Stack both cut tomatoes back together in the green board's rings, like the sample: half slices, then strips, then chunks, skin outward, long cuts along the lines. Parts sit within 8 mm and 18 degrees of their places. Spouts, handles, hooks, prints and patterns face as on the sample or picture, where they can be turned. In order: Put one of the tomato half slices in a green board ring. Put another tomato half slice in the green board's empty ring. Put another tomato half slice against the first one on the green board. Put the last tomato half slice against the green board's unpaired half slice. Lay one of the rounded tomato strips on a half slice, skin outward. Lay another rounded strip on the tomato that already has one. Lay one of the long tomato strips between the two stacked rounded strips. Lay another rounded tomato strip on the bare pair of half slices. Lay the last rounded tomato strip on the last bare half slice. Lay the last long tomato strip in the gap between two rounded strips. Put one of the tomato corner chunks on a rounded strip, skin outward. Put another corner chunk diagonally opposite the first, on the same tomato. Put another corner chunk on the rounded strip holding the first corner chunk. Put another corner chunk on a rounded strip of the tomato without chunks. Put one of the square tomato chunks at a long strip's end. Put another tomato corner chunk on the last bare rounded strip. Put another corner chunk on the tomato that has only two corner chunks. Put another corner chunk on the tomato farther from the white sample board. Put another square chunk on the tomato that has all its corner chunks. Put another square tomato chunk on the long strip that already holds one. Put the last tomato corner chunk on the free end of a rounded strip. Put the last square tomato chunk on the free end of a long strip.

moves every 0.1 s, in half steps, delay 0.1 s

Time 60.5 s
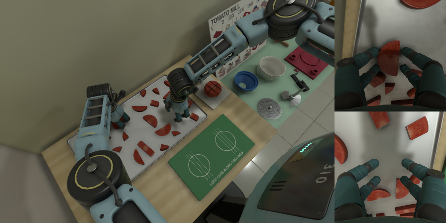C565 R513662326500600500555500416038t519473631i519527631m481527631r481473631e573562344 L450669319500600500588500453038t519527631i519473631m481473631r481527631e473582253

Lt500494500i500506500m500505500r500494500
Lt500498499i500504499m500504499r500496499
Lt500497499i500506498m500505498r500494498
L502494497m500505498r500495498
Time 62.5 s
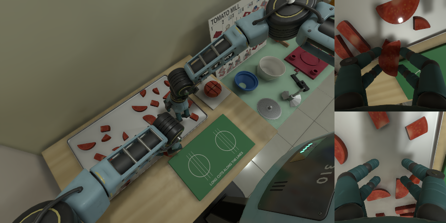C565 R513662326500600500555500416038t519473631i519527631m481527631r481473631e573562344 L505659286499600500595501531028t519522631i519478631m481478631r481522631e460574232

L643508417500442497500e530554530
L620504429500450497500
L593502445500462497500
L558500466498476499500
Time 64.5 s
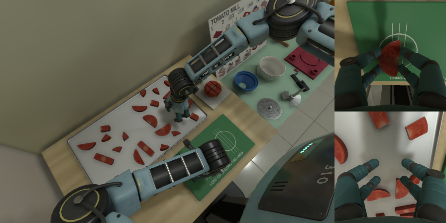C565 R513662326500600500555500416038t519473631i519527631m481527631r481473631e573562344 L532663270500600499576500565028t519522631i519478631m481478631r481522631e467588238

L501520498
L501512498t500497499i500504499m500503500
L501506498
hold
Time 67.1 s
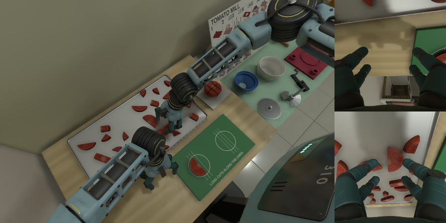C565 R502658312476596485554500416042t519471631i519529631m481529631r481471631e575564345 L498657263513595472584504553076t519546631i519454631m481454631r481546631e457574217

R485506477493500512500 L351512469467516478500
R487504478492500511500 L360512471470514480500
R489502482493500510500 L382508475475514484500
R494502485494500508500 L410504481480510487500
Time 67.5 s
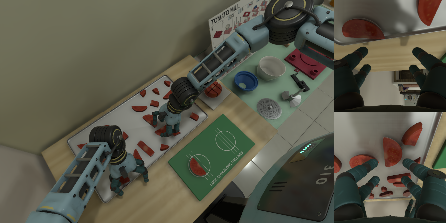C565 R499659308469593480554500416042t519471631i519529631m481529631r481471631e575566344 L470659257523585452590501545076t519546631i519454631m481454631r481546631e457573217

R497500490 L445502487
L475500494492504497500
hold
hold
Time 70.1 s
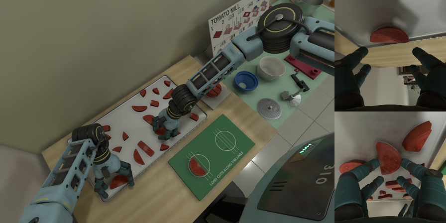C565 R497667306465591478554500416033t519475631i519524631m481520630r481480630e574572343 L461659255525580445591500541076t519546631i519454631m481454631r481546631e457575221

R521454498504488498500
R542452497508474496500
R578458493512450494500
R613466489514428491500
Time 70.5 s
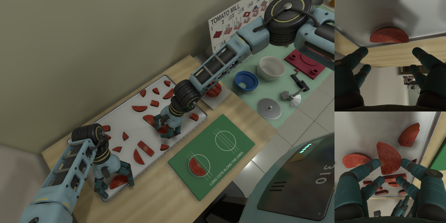C565 R501660306468592478561502421032t519476631i519524631m481518630r481482630e576567345 L461659255525580445591500541076t519546631i519454631m481454631r481546631e457575221

R640478486516410489500e547460530
R653488484514398488500 Le501496506
R662498483510392487500
R662502483502390487500
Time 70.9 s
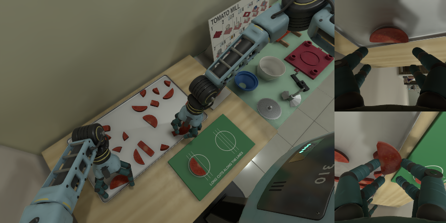C565 R523656304485596475591504459032t519476631i519524631m481518630r481482630e583560350 L461659255525580445591500541076t519546631i519454631m481454631r481546631e457575221

R665510482497390488500e562510524
R663514484491390488500e572530524
R659514483486394489500e577544520
R651512485482400491500e576546514
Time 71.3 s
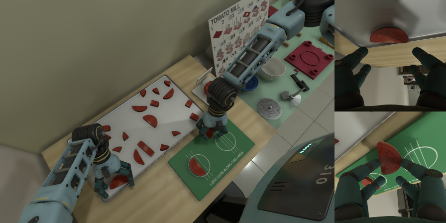C565 R549658301507596472598498520032t519476631i519524631m481518630r481482630e593559354 L461659255525580445591500541076t519546631i519454631m481454631r481546631e457574221

R628510485480416493500e572542511
R601506488482436494500e555530506
R563504492488460496500
hold
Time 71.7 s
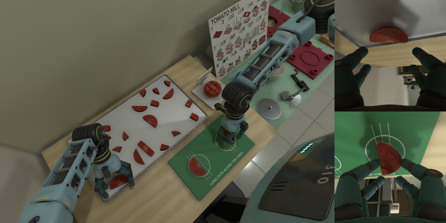C565 R568659299523592469582499558032t519476631i519524631m481518630r481482630e605566356 L461659255525580445591500541076t519546631i519454631m481454631r481546631e457574221

hold
hold
hold
R504510498 L501516496
R505520496e498520496 L499534494
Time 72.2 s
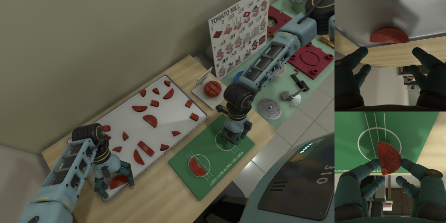C565 R572659299526591469576500565032t519476631i519524631m481518630r481482630e607567356 L461659255525580445591500541076t519546631i519454631m481454631r481546631e457574221

R504528495e505530496 L499542494
R502530497e506534495 L501536496
R503526500 L501524498502502501500
R503518500 L501516498
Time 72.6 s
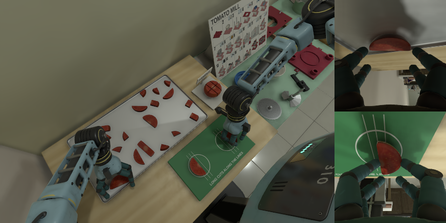C565 R572662298527591469576500565032t519476631i519524631m481518630r481482630e607571356 L460664254525580445591500541076t519546631i519454631m481454631r481546631e458577223

hold
hold
hold
hold
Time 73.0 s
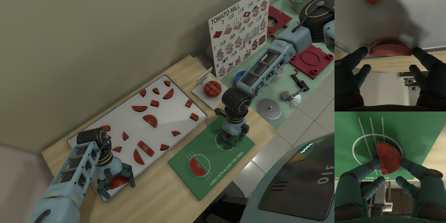C565 R572665298526591469576500565032t519476631i519524631m481518630r481482630e607573355 L460667254524580445592500540076t519546631i519454631m481454631r481546631e459578223

hold
R501500498500498500500t500502500i500496499 L503500500500498500500t500494500i500505500m500505500r500495500
Rt500501500i500499500 Lt500499500i500502500m500502500r500498500
Rt500499500i500501500m500501500r500499500 Lt500497500i500505500m500505500r500495500
Rt500497500i500503500m500504500r500496500 L501500498t500497500i500506500m500505500r500495500
R501496498t500494500i500505500m500506500r500494500
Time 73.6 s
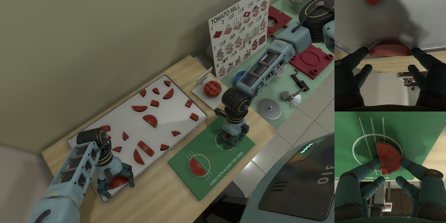C565 R572665298527591469576500565034t519476631i519525631m481518630r481482630e607573355 L460667254524580445591500541073t518544631i519455631m481457631r481543631e459578223

R501492498t500483500i500517500m500520501r500480501 Lt500496500i500506500m500504500r500496500
R501476498t500480500i500520500m500526501r500474501 L501498498
R499462502 L501492498t500495500i500506500m500503500r500497500
R484456508503508500500 L501478498
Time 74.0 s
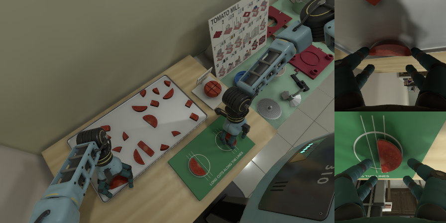C565 R572664298527591469576500565060t519462631i519538632m481533631r481467631e608572355 L460667254524580445591500541069t518542631i519457631m481461631r481539631e459578223

R464460518504518501500t500497500 L506462499i500507500m500503500r500497500
R428468536508534503500 L522454504503508500500
R398478551510548503500 L544452508507520500500
R370486558511562506500 L583460519512538501500
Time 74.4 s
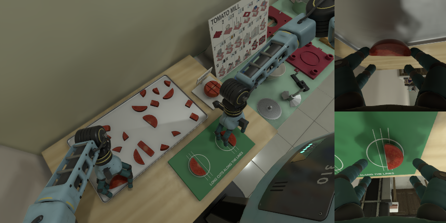C565 R565657302522592469583499556078t519453631i519547631m481546631r481454631e608569356 L462661255523581446592500539067t518541631i519458631m481464631r481536631e458576221

R356492557509568504500 L617468527514554501500
R346496553508572506500e435508487 L645480535514566501500
R344500546505574506500e424510481 L661488537513574502500
R340506538502574507500 L667496539510578503500
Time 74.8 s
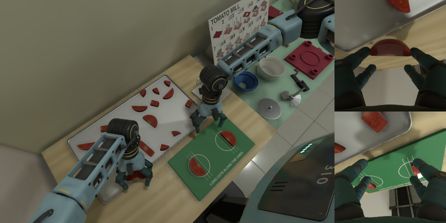C565 R541656312509594468598498521078t519453631i519547631m481547631r481453631e601569355 L480657259506585448600499509067t518541631i519458631m481464631r481536631e457573223

R339510530500574507500 L672502540506580502500e554524632
R336514520498574506500 L673508538500580503500
R336516513495574506500 L672512540495580504500
R338516504492572507500 L667512536490578507500
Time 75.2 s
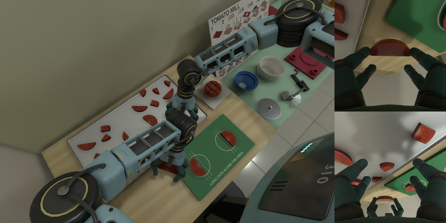C565 R514658317494594467598500480078t519453631i519547631m481547631r481453631e587572350 L507657266480586453593502464067t518541631i519458631m481464631r481536631e465577242

R348514497491568506500 L657510537487572508500
R372510492491558506500 L633508529487562508500
R398506489494546505500 L606504521489548504500
R437502491496530505500 L566500512493530502500
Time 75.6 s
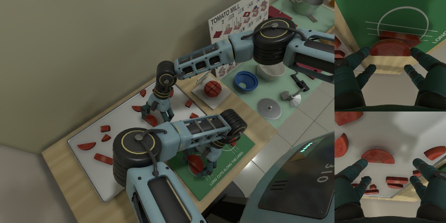C565 R489660317480592466585499447078t519453631i519547631m481547631r481453631e572578339 L530659273459581458572501431067t518541631i519458631m481464631r481536631e487584264

R468502493
hold
L503500500
hold
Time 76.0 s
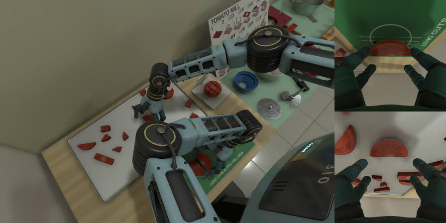C565 R483660316476591467579499439078t519453631i519547631m481547631r481453631e568580334 L536659274454580461565500424067t518541631i519458631m481464631r481536631e497585269

hold
hold
R500514497 L501510496
R498530499 L501520496500502500500
R498538499 L501528496
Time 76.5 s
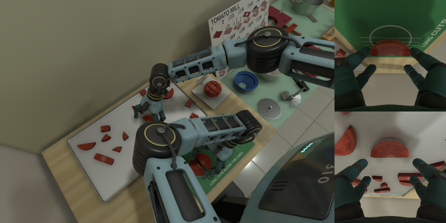C565 R483662316475591468579500439078t519453631i519547631m481547631r481453631e567581334 L536660274454580461565500424067t518541631i519458631m481464631r481536631e497586269

R500534497502500501500 L500526497
R502524497 L500520497
R501516498 L501514498
hold
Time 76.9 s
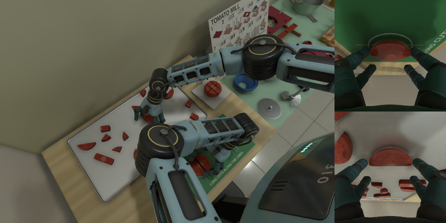C565 R483667316475591468579500439078t519453631i519547631m481547631r481453631e566584331 L536664273454580461565500424067t518541631i519458631m481464631r481536631e498587269

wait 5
R502498497
hold
R502500497
hold
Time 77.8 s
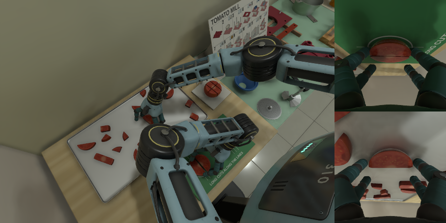C565 R483668316475591468579500439078t519453631i519547631m481547631r481453631e566585330 L536665273454580461564500424067t518541631i519458631m481464631r481536631e499588269

hold
Rt500510500i500490500m500490500r500510500 Lt500498500i500503500
R502498497500498500500t500504500i500495500m500495500r500505500 Lt500499500i500499500
Rt500503500i500494500m500495500r500505500 Lt500502500i500498500m500498500r500502500
R500500497t500503500i500493500m500496500r500504500 Lt500505500i500496500m500495500r500505500
Rt500504500i500494500 L501496498t500506500i500496500m500494500r500506500
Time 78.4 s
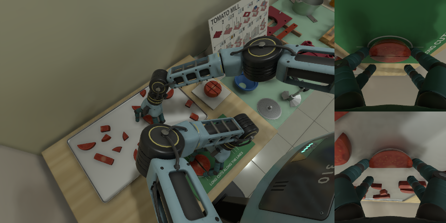C565 R483668316475591468580500439071t519457631i519544631m481541631r481459631e566585330 L536665273454580461564500424069t518541631i519457631m481464631r481536631e499588269

R501498498 L501492498t500503500i500497500m500493500r500507500
R501496498t500505500i500494500m500497500r500503500 L501476498i500499500m500494500r500506500
R501492498 L497462498502498501500t500499500i500501500
R501478498i500494500 L484456498508490503500e469466502
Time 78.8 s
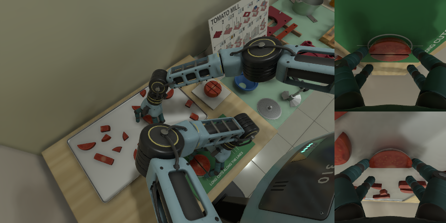C565 R483668316475591468580500440068t519458631i519543631m481538631r481462631e566585330 L536664273454580461564500424076t518546631i519454631m481458631r481542631e498587269

R506462499502498501500 L464458495514480505500e452452497
R518452503506488502500 L429468492526462509500e422446477
R534450511513472502500 L396478490539446511500
R563458519524446505500 L370486491546432514500
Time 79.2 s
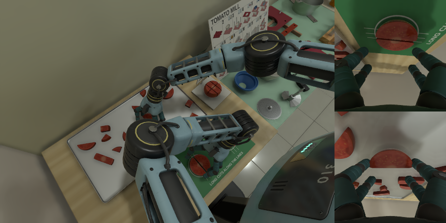C565 R483663316475592468581501441068t519459631i519543631m481537631r481463631e567582333 L531657273456582463572507430075t518546631i519455631m481456631r481544631e491581268

R590466527534422505500 L359492493549424514500
R611478528538402506500 L354494496548418513500e386470381
R624486524540390503500 L353496501548416513500e399472371
R628494515538384499500 L350496504546414512500
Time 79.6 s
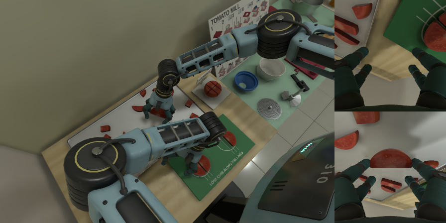C565 R493658320481595475594510468068t519459631i519543631m481537631r481463631e575574343 L512656272463587468590525463075t518545631i519455631m481456631r481544631e471573254

R627498507535382493500 L351498507544412511500
R626500498530380490500 L353502511542412507500
R623502489528378486500e529462519 L352506515541412505500
R620504479523378482500e514462511 L351510519538410503500
